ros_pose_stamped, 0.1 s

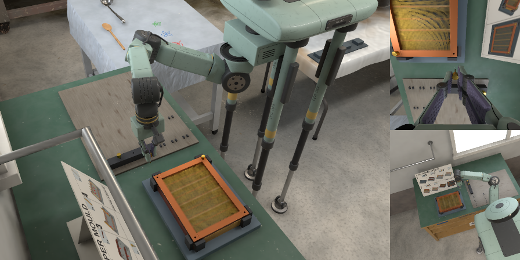R 675 194 148, -1 -1 -100, 100 0 -1, 11. Base. Camera 963 899 990, -38 -60 -70, -86 50 4
pose: {position: {x: 0.6754, y: 0.1939, z: 0.1476}, orientation: {x: 0.707, y: 0.707, z: -0.006, w: 0.001}}
gripper: {position: 0.0112}
base: {forward: 0.0000, left: 0.0000, turn_left: 0.000}

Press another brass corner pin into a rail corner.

pose: {position: {x: 0.6724, y: 0.2270, z: 0.1416}, orientation: {x: 0.707, y: 0.707, z: -0.001, w: -0.001}}
gripper: {position: 0.0003}
base: {forward: -0.0001, left: 0.0002, turn_left: 0.000}
